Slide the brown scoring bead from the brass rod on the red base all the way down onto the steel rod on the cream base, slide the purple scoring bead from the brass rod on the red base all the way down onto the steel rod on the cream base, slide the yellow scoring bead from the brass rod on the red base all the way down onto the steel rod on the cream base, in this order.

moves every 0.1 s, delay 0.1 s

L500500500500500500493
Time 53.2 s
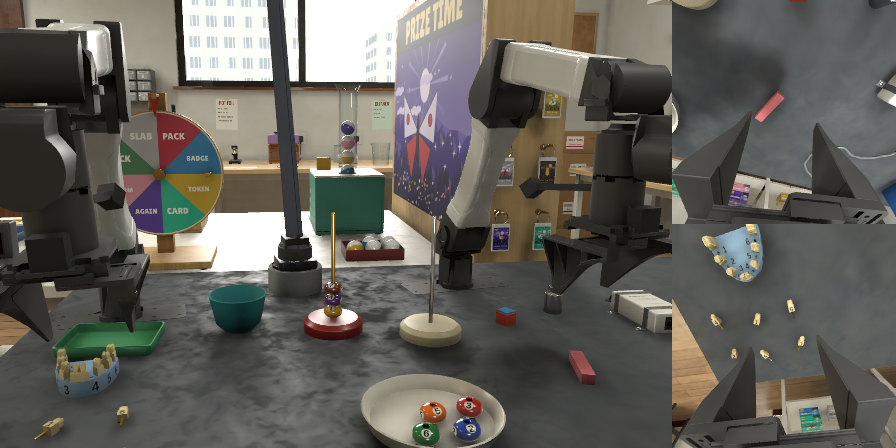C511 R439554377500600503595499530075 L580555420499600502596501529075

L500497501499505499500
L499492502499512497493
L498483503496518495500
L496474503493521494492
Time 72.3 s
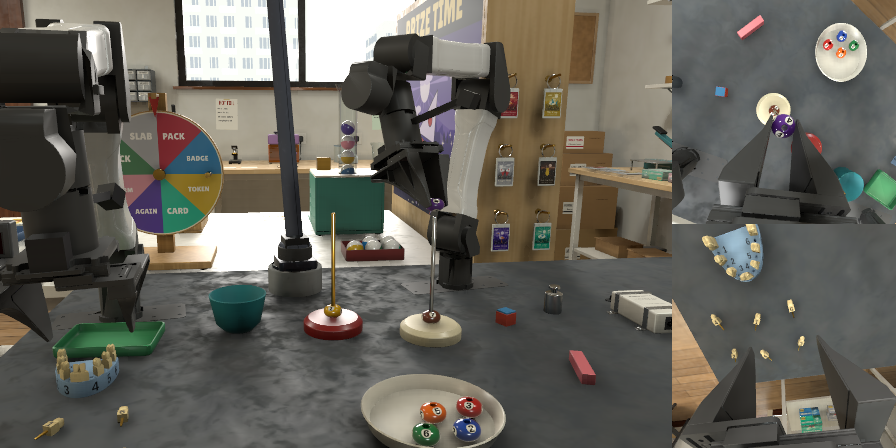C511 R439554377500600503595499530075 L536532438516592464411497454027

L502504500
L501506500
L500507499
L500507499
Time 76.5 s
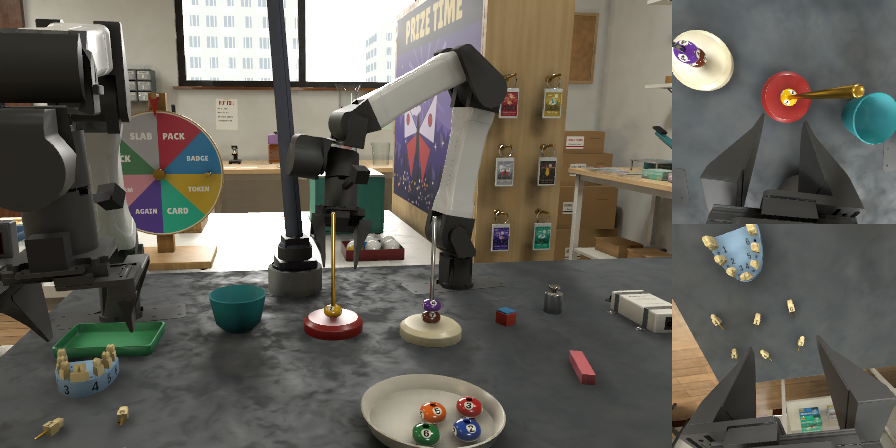C511 R439554377500600503595499530075 L499559452496592460400496501046

L495504491500498501500
L498501494500498501500
hold
hold
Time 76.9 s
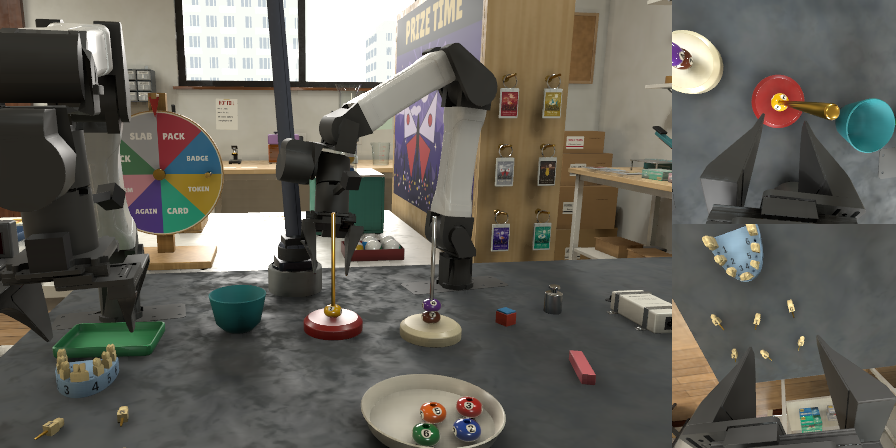C511 R439554377500600503595499530075 L498560450496592460400496499046

hold
L499501495500498500500
L501504491500497499500
L503512486501495499500
L504519483501494499500
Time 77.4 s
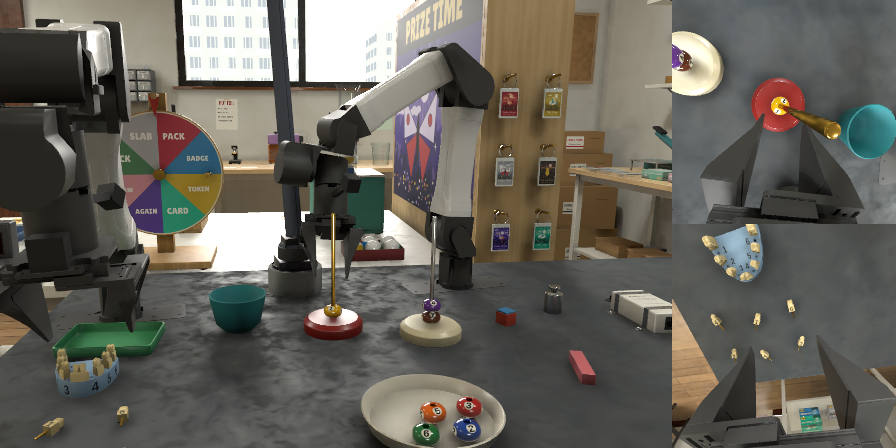C511 R439554377500600503595499530075 L499562447499592461400497495046

L503525488500495500500
L502529496
L502524500
L501516499
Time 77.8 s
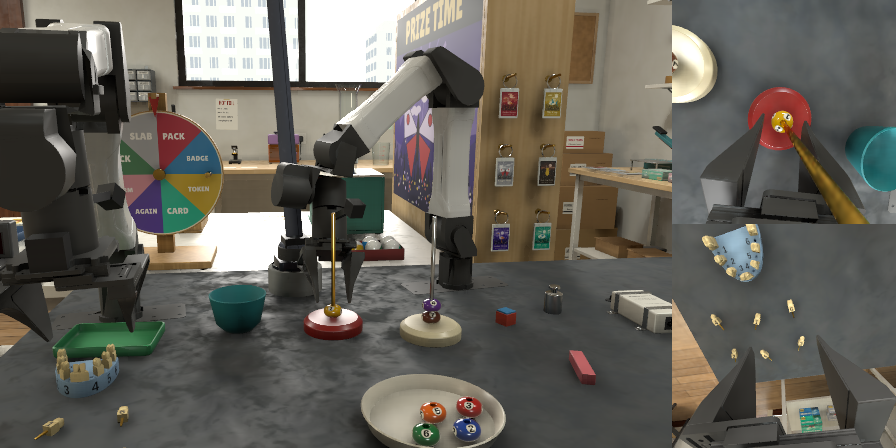C511 R439554377500600503595499530075 L499572444501592461401497490046

L499508500
hold
L502503499
L502502500500500499477
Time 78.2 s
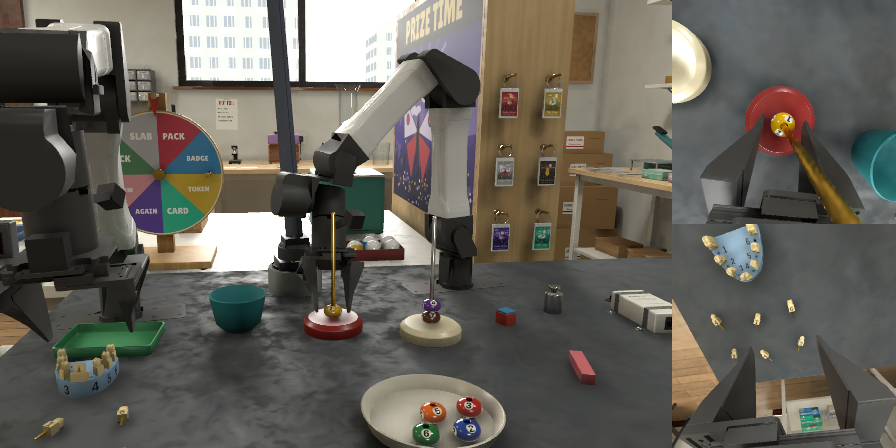C511 R439554377500600503595499530075 L499573444500592461401496490046

hold
hold
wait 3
L500493499
L500483498500500500500
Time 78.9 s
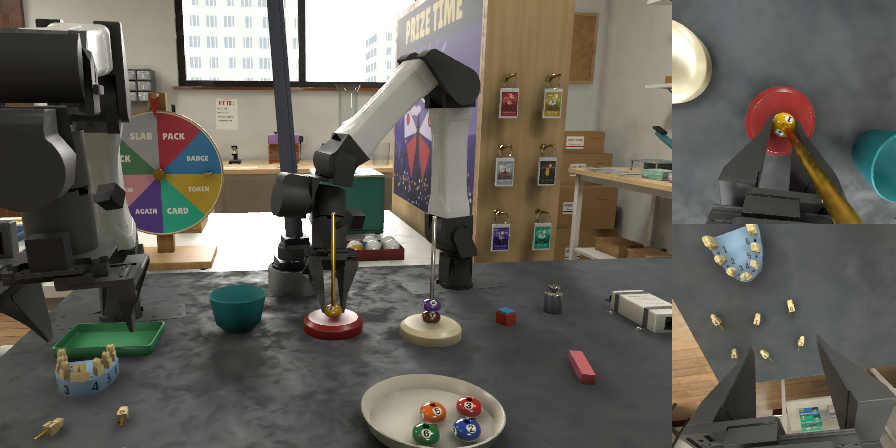C511 R439554377500600503595499530075 L499573444501592461401497491026

L498473499
L499466499
L500462498
L500458499
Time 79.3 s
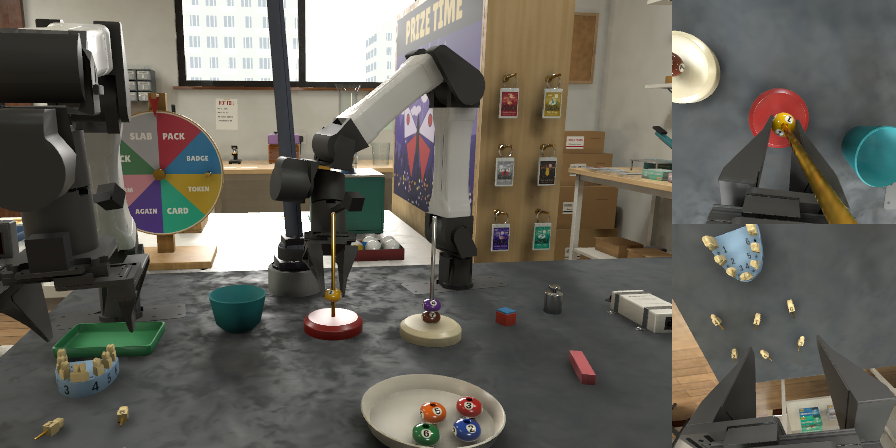C511 R439554377500600503595499530075 L499563443501592461400497491026

L500454500
L500452500
L501453499
L500456500
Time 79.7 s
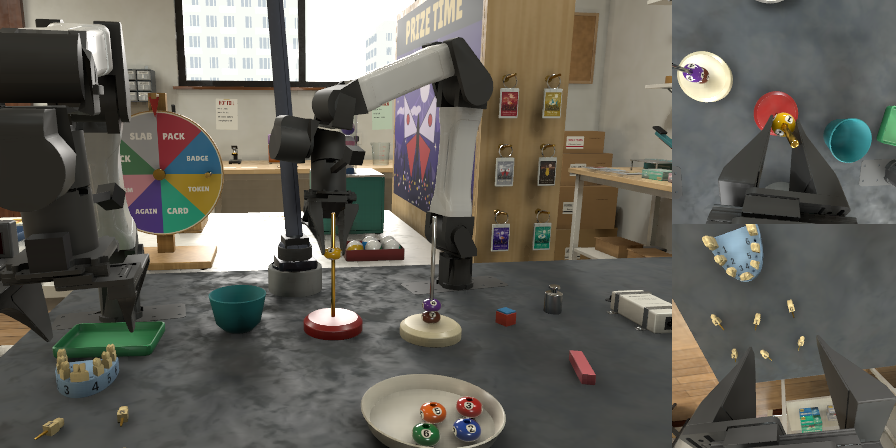C511 R439554377500600503595499530075 L499546443501592461400497491026

L499459500
L501463499500499500500
L507470498500498500500
L515476498500496500500
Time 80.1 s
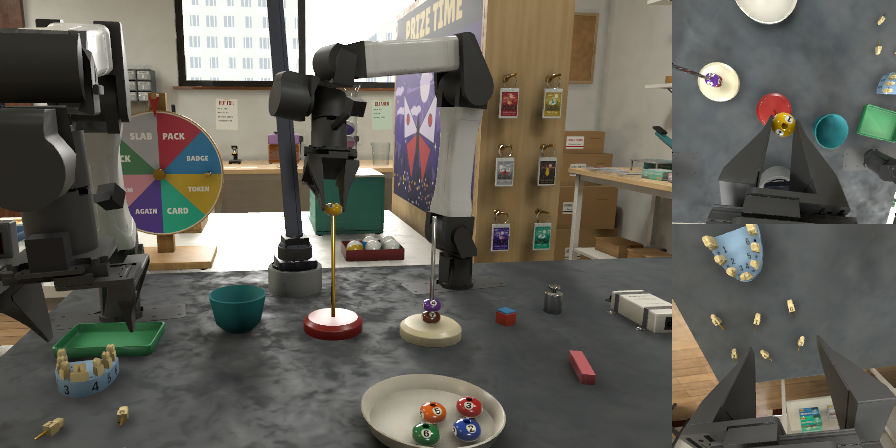C511 R439554377500600503595499530075 L500531443501592461401497490026

L529486497500493500500
L541494496500490500500
L550499494500486500500
L554503493500484500500
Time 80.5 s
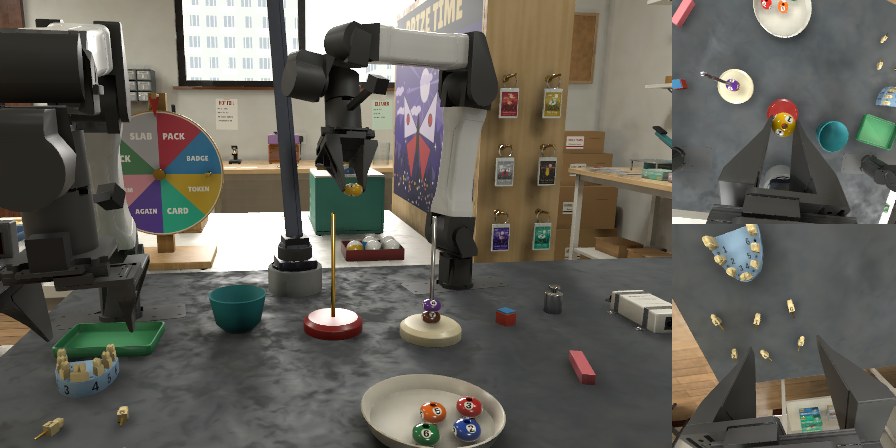C511 R439554377500600503595499530075 L512527441505592462402497480026

L552507493500484500500
L548510495499484500500
L537510496499487500500
L525509497500491500500
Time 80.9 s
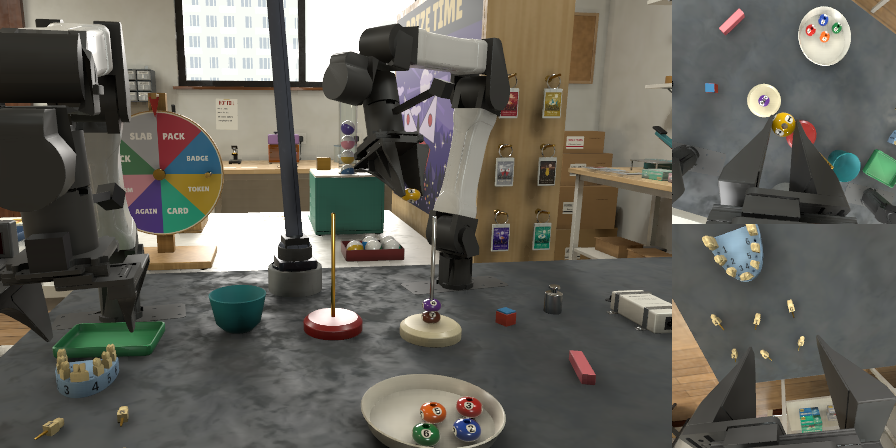C511 R439554377500600503595499530075 L531530439514592463409497459026

L513508498500495501500
L505506499
L501503500
hold
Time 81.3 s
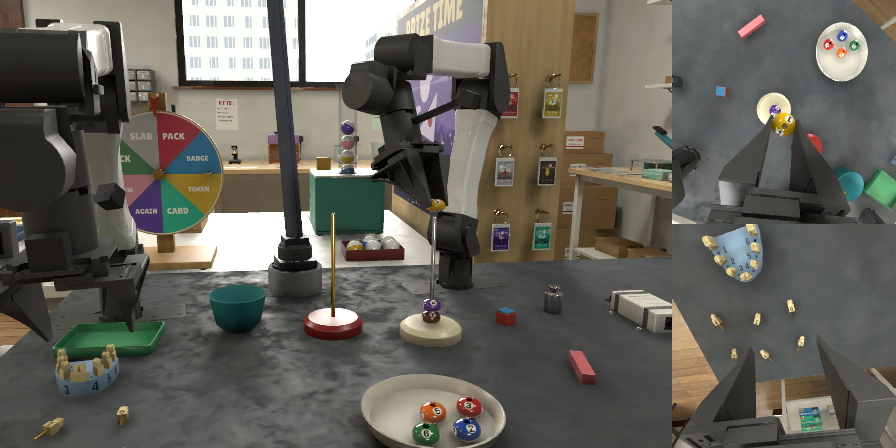C511 R439554377500600503595499530075 L536532438515592464412497453026

hold
L500502500
L498504501499501500500
L499505500
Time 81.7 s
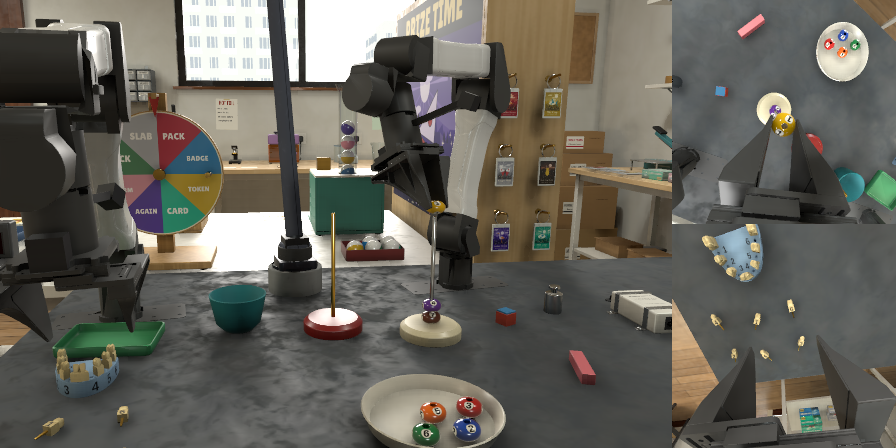C511 R439554377500600503595499530075 L536533438515592464411497454026

L500505500
L501506499
L501508500500500500500
hold
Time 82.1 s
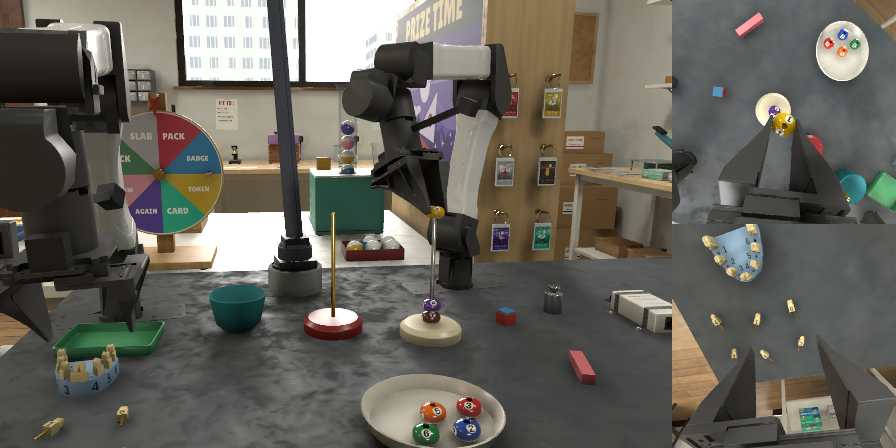C511 R439554377500600503595499530075 L536536438515592463411496454026

L500503500
hold
hold
L500512500
L499524500
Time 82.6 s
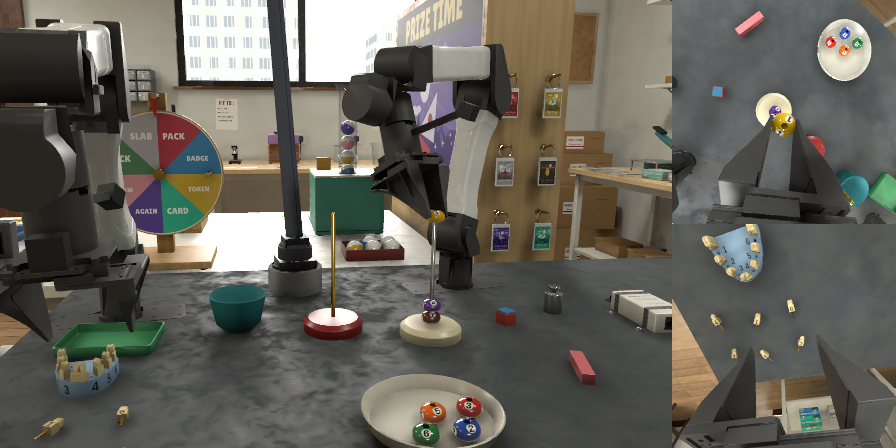C511 R439554377500600503595499530075 L535537438515592463411496454026

L500536500
L500540500
L500542500
L500542501
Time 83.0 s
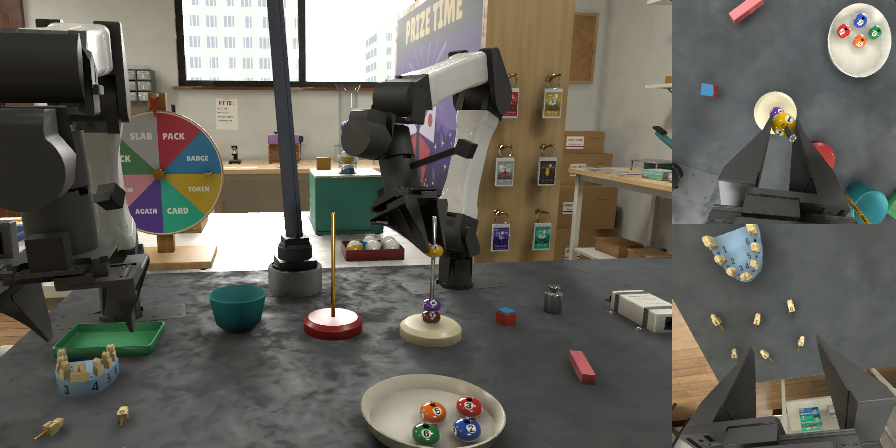C511 R439554377500600503595499530075 L535553438515592464411497454026

L501536501501500500500
L501529500
L500520500
L500513501
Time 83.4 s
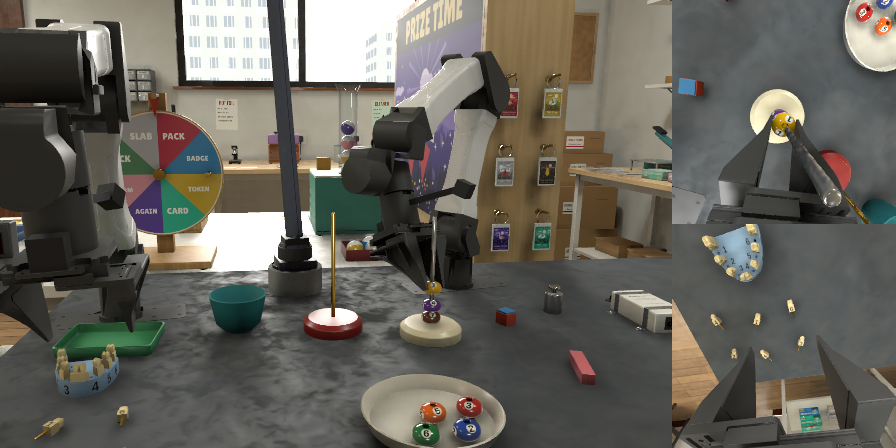C511 R439554377500600503595499530075 L536564438516592464411497454026

hold
L500504500500500500500
hold
hold
L501504501501500500519
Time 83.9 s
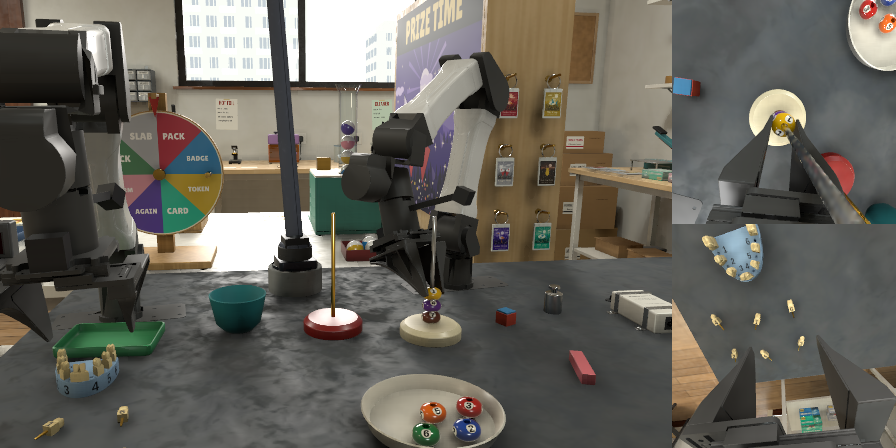C511 R439554377500600503595499530075 L535565438516592464411497454026

L500504501
hold
hold
L500502500
L499495500
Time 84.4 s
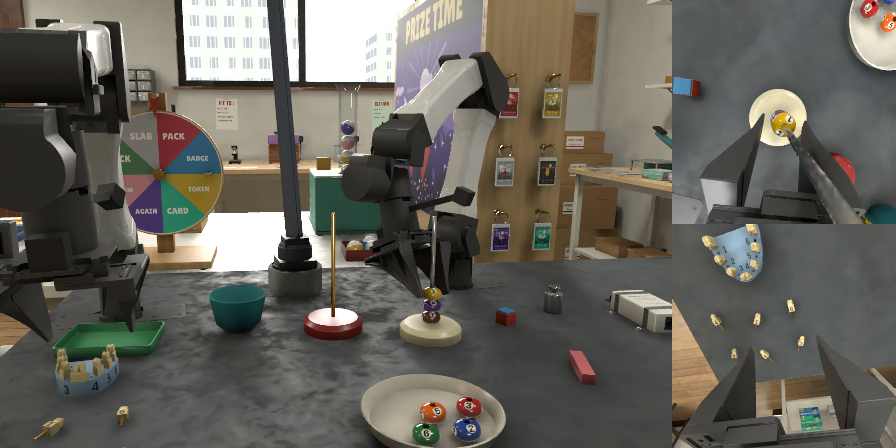C511 R439554377500600503595499530075 L535565438516592464411497454045

L498487501499501500500
L496478504499503501500
L492472509499507501500
L486467518499512501500
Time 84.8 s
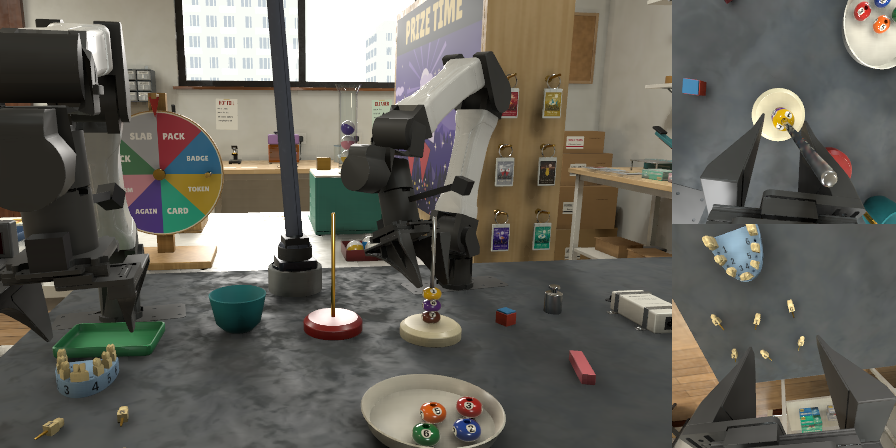C511 R439554377500600503595499530075 L534558440514592463409497458045

L483467526500515500500
L484470527500516500500
L487473523500514500500
L491481517500510500500
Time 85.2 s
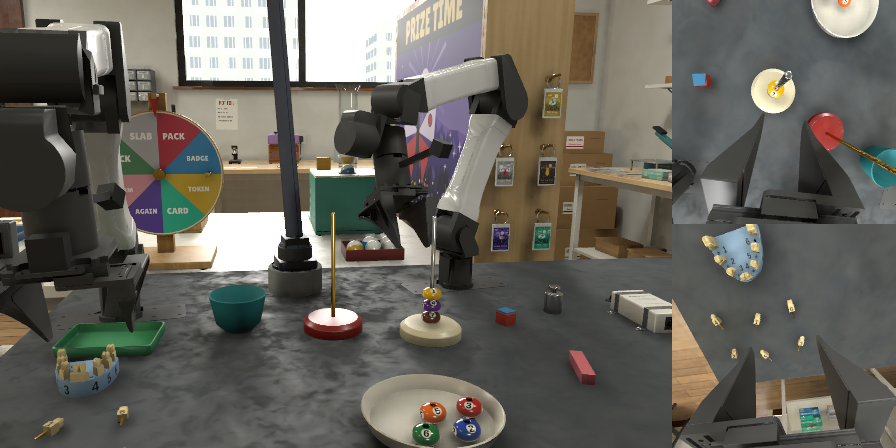C511 R439554377500600503595499530075 L528547449506592461403497478045

L494487511500507500500
L497493506
hold
hold
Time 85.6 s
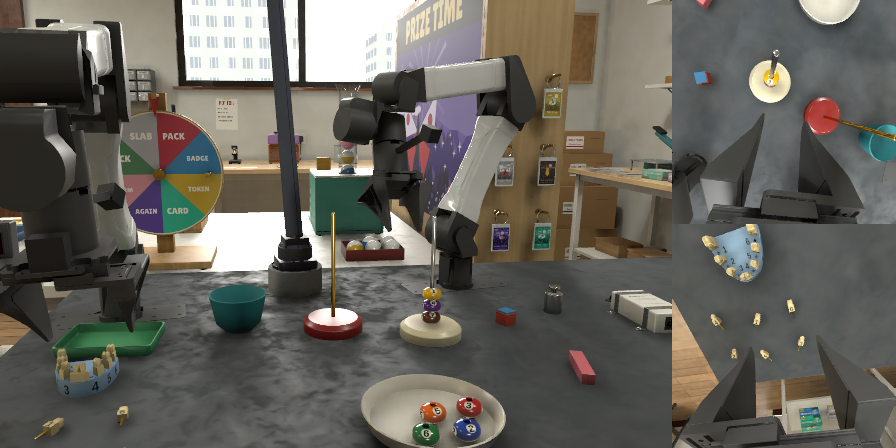C511 R439554377500600503595499530075 L526544452504592461401497484045

hold
hold
hold
hold
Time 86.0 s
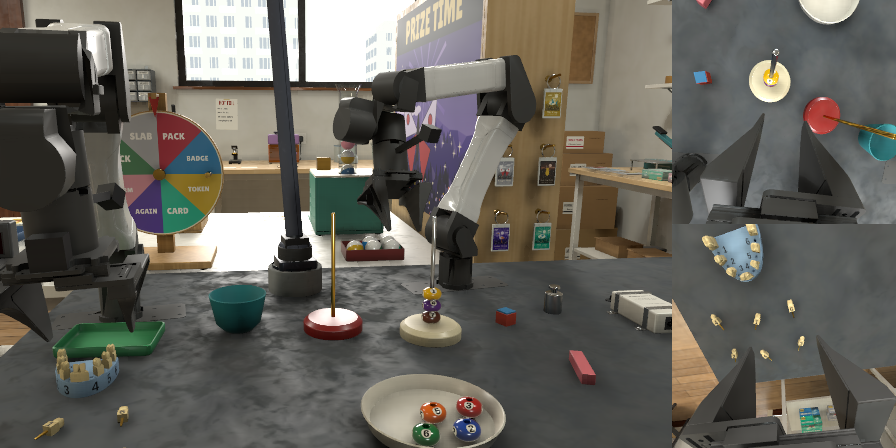C511 R439554377500600503595499530075 L526544452504592461401497484045

hold
hold
hold
hold
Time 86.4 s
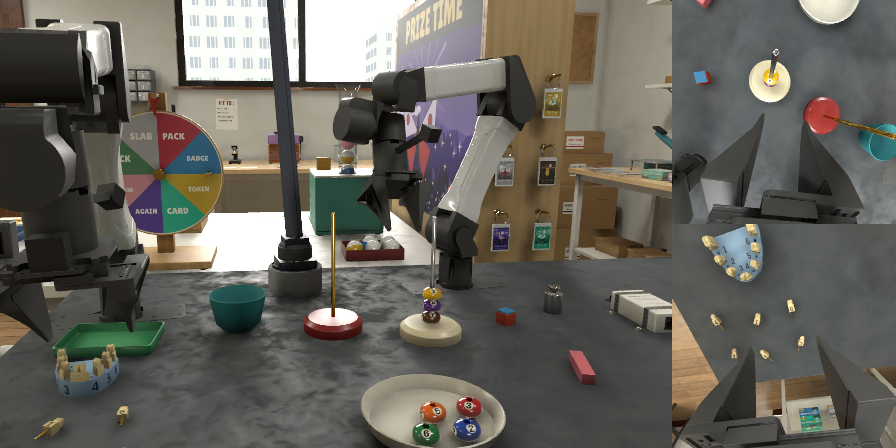C511 R439554377500600503595499530075 L526544452504592461401497484045

done
